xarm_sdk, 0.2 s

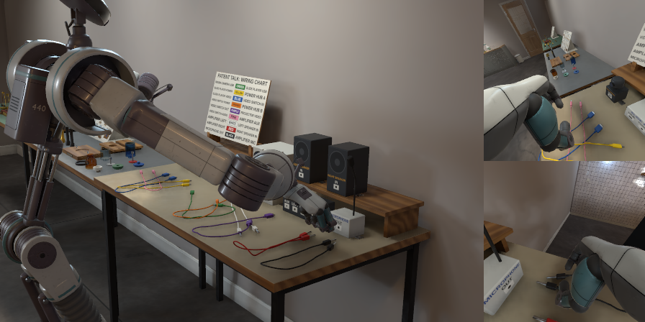R 683 -421 861, 37 -2 -93, -3 -100 1, 15, tips 24 33 133, 26 83 135, 9 54 93. L 573 512 1035, 25 0 -97, 0 -100 0, 20, tips 24 -30 134, 25 -87 135, 8 -54 93. Base. Camera -590 -1731 1571, 57 78 -26, 81 -59 0
right.set_servo_cartesian([683.4, -420.7, 861.1, 179.3, -22.0, -1.3])
right.set_gripper_position(106)
right.move_thumb(24.5, 33.5, 132.9)
right.move_index(25.6, 83.4, 135.3)
right.move_middle(8.7, 54.0, 92.9)
left.set_servo_cartesian([572.9, 512.2, 1035.4, 179.9, -14.4, -0.1])
left.set_gripper_position(143)
left.move_thumb(24.2, -30.1, 133.7)
left.move_index(25.1, -86.6, 135.0)
left.move_middle(8.4, -54.3, 93.0)
base.move(0.0, 0.0, 0.0)

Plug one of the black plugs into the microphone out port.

right.set_servo_cartesian([671.2, -447.6, 841.0, 179.6, -21.6, 10.1])
right.set_gripper_position(108)
right.move_thumb(24.5, 33.2, 132.9)
right.move_index(25.6, 83.6, 135.2)
right.move_middle(7.8, 54.0, 93.1)
left.set_servo_cartesian([572.3, 511.3, 1035.9, 179.9, -14.4, -0.1])
left.move_index(25.4, -86.8, 135.1)
left.move_middle(8.4, -54.6, 92.9)
base.move(-0.1, 0.1, 0.0)
